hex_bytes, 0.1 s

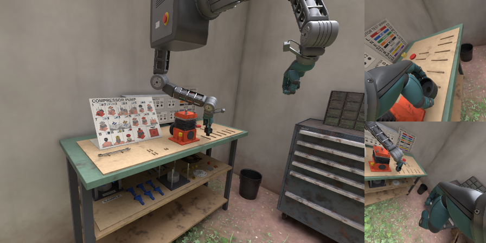R 408 43 688, -1 100 0, 23 0 97, 7, tips 17 31 106, 18 62 107, 7 44 74, -10 40 66. L 202 341 1183, 0 100 0, -5 0 -100, 49, tips 15 -15 124, 23 -79 125, 6 -78 125, -10 -41 57. Base. Camera 425, 2 24 97, 100 -6 0

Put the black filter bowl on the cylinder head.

800800800800800800EFA8008008008008008008008008008008008007FC7FC7CC800800800A4D800800800800800800800800800800800800800800800
